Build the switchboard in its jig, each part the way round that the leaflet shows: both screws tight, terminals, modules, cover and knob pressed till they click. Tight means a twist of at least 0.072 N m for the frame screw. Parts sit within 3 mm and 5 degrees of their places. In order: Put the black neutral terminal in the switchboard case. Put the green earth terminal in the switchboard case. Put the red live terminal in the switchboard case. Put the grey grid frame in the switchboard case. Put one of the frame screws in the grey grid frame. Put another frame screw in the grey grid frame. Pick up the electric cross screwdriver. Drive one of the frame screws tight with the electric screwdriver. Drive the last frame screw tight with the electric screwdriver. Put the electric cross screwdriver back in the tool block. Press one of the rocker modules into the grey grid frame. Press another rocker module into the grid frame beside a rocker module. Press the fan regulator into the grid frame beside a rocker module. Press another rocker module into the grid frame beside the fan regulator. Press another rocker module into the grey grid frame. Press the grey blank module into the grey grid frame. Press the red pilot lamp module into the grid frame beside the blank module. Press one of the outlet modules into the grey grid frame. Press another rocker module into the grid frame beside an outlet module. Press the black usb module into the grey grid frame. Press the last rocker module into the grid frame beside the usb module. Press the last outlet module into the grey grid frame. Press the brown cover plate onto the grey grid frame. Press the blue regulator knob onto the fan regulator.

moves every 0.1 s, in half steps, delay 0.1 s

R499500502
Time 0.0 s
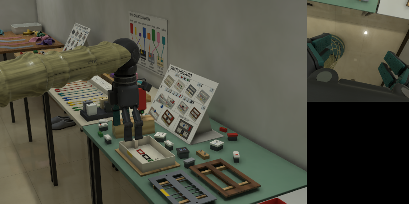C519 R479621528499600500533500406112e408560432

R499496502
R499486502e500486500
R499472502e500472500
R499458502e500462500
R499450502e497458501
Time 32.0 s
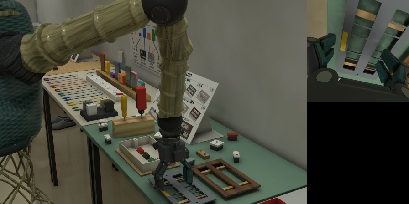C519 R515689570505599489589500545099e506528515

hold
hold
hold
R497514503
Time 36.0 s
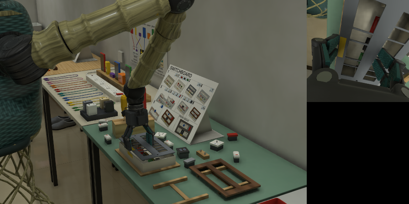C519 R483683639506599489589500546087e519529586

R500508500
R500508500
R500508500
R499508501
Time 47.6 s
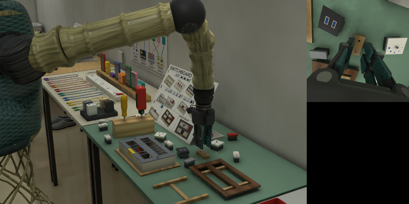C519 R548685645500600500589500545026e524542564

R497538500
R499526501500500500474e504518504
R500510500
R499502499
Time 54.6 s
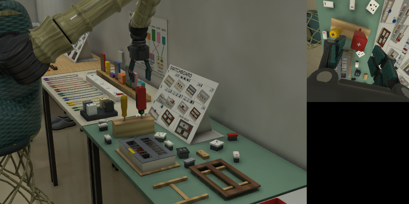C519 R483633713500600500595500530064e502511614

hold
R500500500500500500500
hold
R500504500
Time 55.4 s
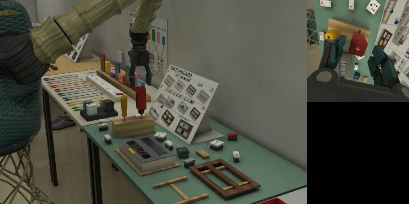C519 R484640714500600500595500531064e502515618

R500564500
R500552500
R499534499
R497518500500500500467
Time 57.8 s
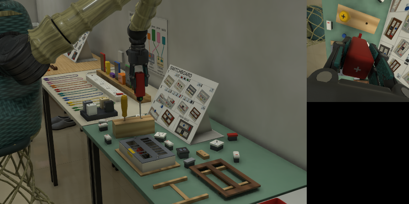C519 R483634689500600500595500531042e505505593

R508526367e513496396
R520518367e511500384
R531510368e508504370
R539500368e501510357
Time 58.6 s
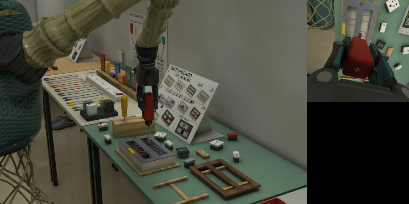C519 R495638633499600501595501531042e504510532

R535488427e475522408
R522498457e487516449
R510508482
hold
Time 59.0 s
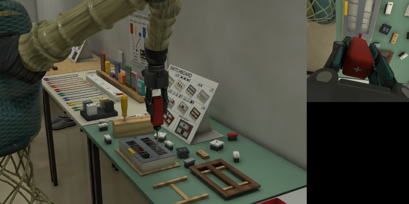C519 R501637619499600500595501531042e501514518

R500500500
hold
hold
R496506504501500499500
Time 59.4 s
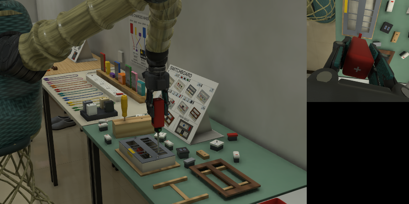C519 R502638619499600500595501531042e501514518

R493516507
R494518506
R497514503
R499508501
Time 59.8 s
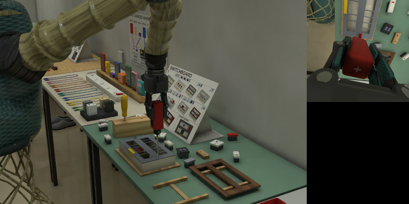C519 R501641620500600500595500531042e503515521

R499506501
R499504501
R499504501501500499500
hold
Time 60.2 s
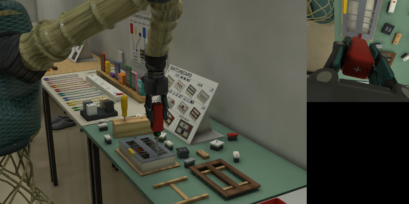C519 R501643620500600500595500531042e503515522

R500504500
hold
hold
hold
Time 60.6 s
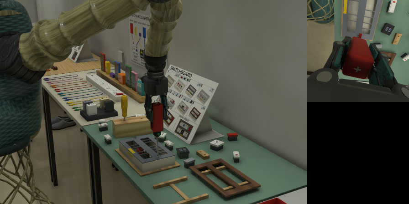C519 R501643619500600500595500531042e503515522

hold
hold
R501504501
hold
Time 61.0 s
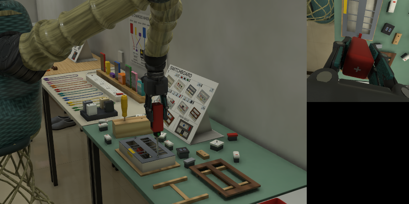C519 R501643620500600500595500531042e503515522

hold
hold
hold
R500504500
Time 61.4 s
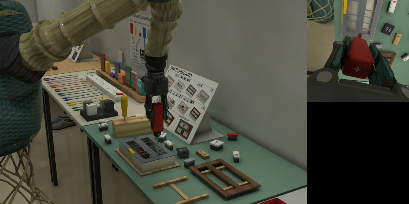C519 R501643620500600500595500531042e503515522

hold
hold
hold
hold
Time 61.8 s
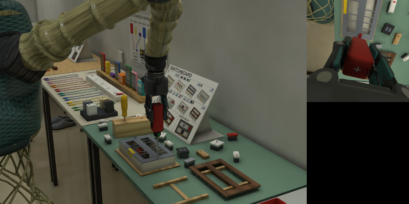C519 R501643619500600500595500531042e503515522

R499506501
hold
hold
R501506501
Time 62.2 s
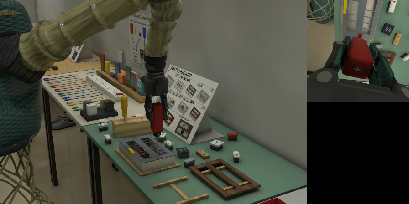C519 R500643620500600500595500531042e503514523

hold
hold
hold
hold
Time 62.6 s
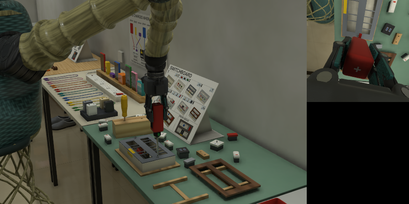C519 R501643620500600500595500531042e503515523

hold
hold
R500506500
hold
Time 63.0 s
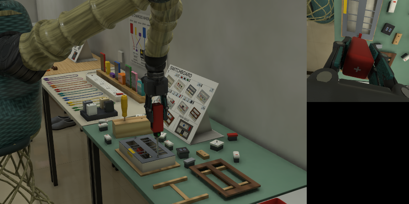C519 R501643620500600500595500531042e504515523

hold
hold
hold
hold
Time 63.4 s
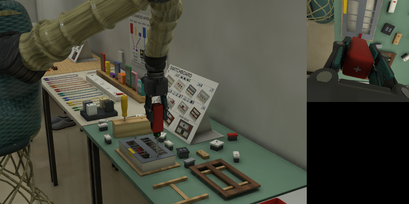C519 R501643620500600500595500531042e504515523

hold
hold
R501506501
hold
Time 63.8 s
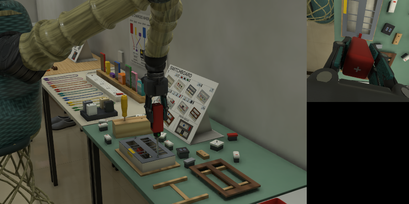C519 R501643620500600500595500531042e504515523

hold
R500506500
hold
hold
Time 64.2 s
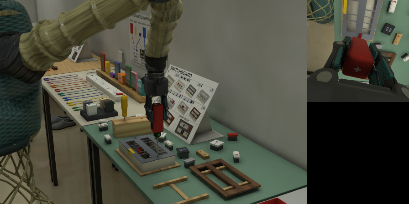C519 R501643620500600500595500531042e504515523

hold
hold
hold
hold
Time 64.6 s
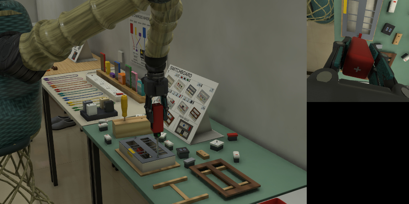C519 R501643620500600500595500531042e504515523

hold
hold
hold
hold
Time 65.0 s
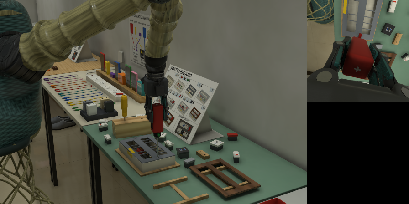C519 R501643620500600500595500531042e504515523

hold
hold
hold
hold
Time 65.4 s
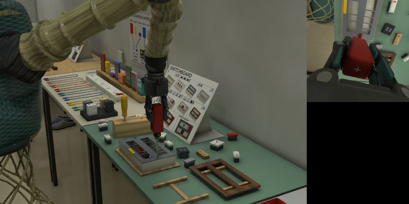C519 R501644620500600500595500532042e504515523

hold
hold
hold
hold
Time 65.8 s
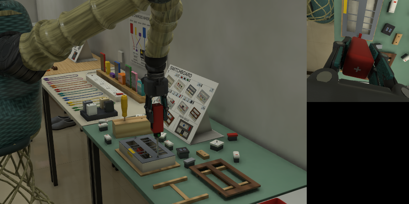C519 R501644620500600500595500532042e504515523

hold
hold
hold
hold
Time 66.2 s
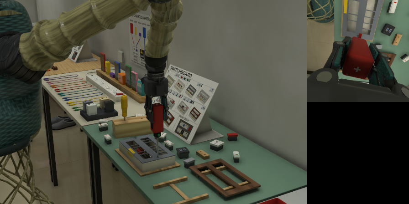C519 R501644620500600500594500533042e504515523

hold
hold
hold
hold
hold
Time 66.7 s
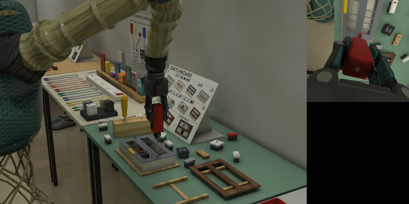C519 R501644620500600500594500533042e504515523

hold
R500502500501496499500e500510494
R500498500501490499500
R500492500501492499500
R500486503
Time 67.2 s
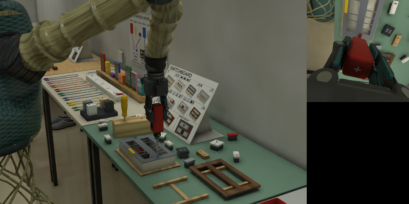C519 R501643619500600500593500537042e503516521

R499488501
hold
R499496501
hold
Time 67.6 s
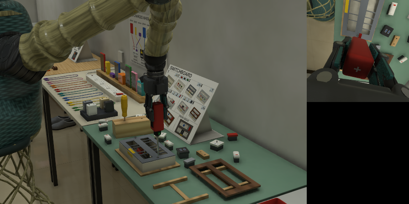C519 R501642620501600501593499538042e503515521

R499494501
R497478503
R493458513
R477444542500502500500e494468528
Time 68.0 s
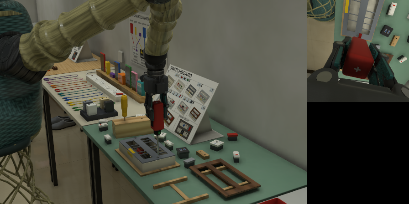C519 R501639620500600501593499538042e501513520

R460446574e503456572
R447460604499504501500e509446616
R440478622499506501500e510448646
R434492627500506500500e508460659
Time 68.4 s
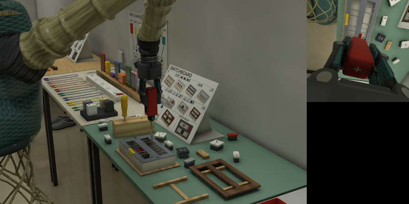C519 R492629637500600500594500535042e503502544

R434502622e503474653
R443516605501504501500e500488639
R454530585e500500619
R474538553504502501500e504510579
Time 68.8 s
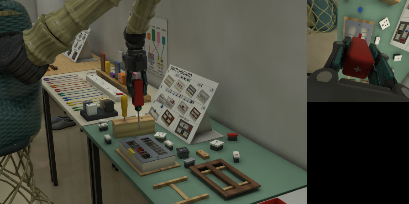C519 R479631662501600499595500532042e503498575

R488538522503502500500e506514544
R497522503e505512517
R500506497e503504503
Re501500499
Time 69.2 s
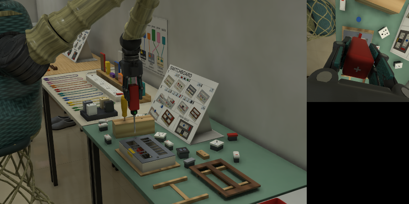C519 R477638667501600500595499531042e504500581

hold
hold
hold
R501508501501500501500
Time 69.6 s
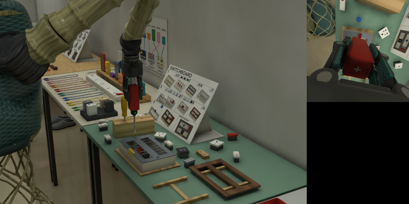C519 R477638667501600500595499531042e504500581

R503518503
R503520503
R500516503
R497510500
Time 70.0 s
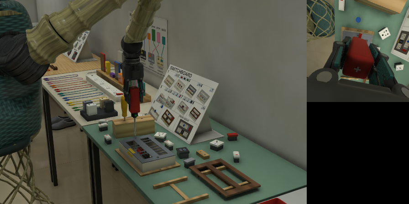C519 R478642667500600501595500531042e505502583

R496510499
R499512499500500503500
hold
R499514501
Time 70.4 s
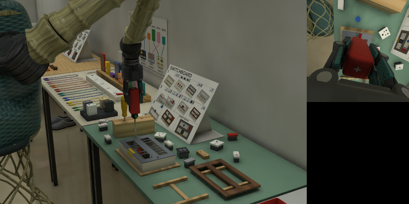C519 R477642667501600499595499531042e504502585

hold
hold
hold
hold
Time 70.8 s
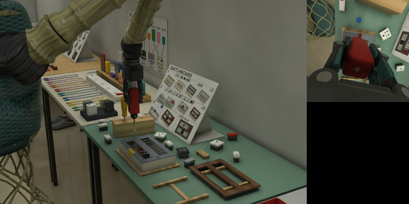C519 R477642667500600501595499531042e504502584

hold
hold
R503512500
hold
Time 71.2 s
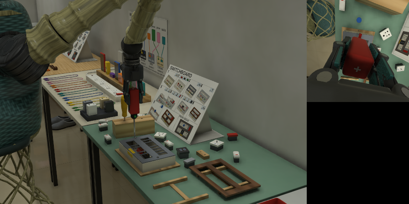C519 R477642667500600501595500531042e505502584

hold
hold
hold
R500512497
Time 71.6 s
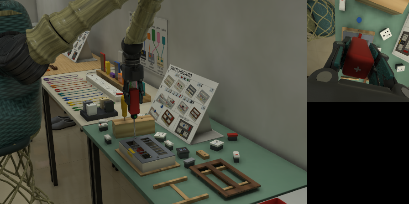C519 R477642667500600501595500531042e505502584

hold
hold
hold
hold
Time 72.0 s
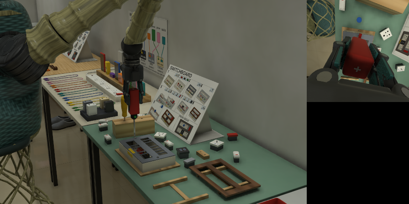C519 R477642667500600501595500531042e505502584

hold
hold
hold
R501510499
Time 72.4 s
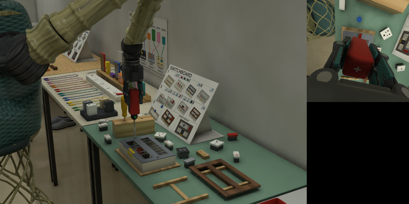C519 R477643667499600500595501531042e505503584

hold
R499510501
hold
hold
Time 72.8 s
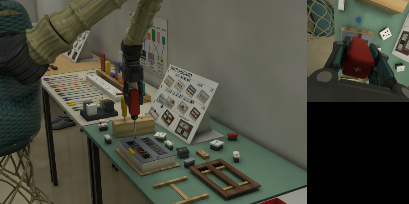C519 R477643667499600500595501531042e505503585

R499508499
hold
hold
hold
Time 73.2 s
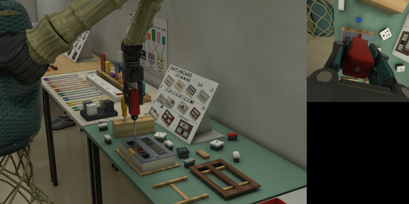C519 R477643667500600500595500531042e505503585

hold
hold
hold
hold
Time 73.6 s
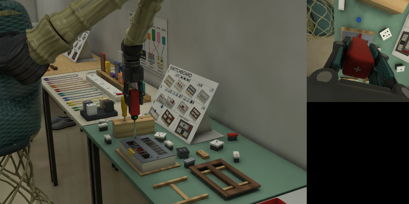C519 R477643667500600500595500532042e505503585

hold
hold
hold
R499508501
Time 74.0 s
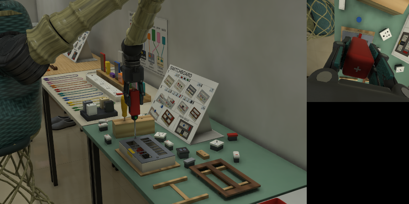C519 R477643667499600500594501533042e505503585

hold
hold
R500508500
hold
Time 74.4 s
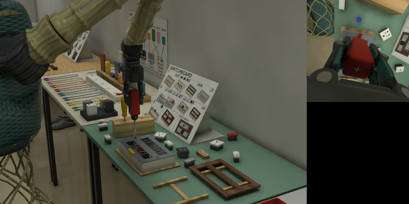C519 R477643667500600500594500533042e505503585

hold
R500506500501496501500
R500502500501490501500
R500496500500492500500
R499490501
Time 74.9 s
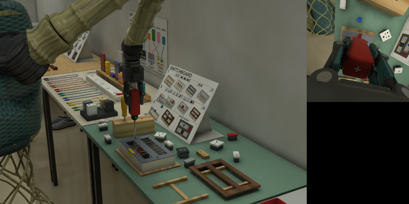C519 R478643667499600500593501537042e505503584

hold
R497492500
Re504506493
R500498500
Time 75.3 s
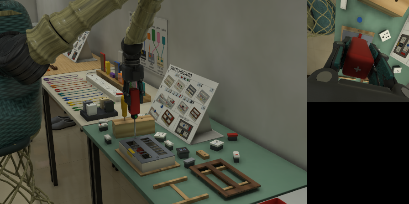C519 R477642667500600500593500537042e505503583

hold
R500494500
R499478504
R498460510
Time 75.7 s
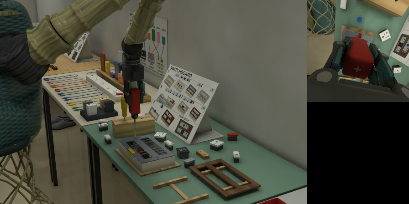C519 R477640667499600500593501537042e505503582

R504446535500502500500
R509440567
R512454602500504500500e490500556
R514472625500506500500e493512585
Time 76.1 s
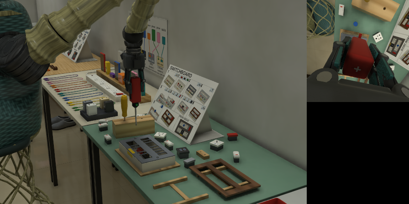C519 R479629680499600500593501536042e503500587

R516488632500506500500e491520600
R514498628501504499500e490526599
R511512606503504497500e493532588
R510524582e494532572
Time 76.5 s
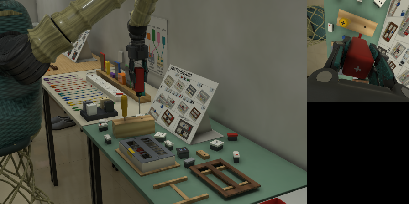C519 R483629707499600499595501532042e501506609

R505532548
R502534520
R501522501
hold
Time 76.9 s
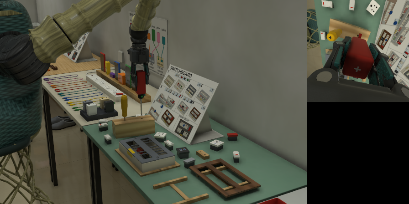C519 R483636714500600500595500532042e501511616

hold
hold
hold
R499502499499502501500
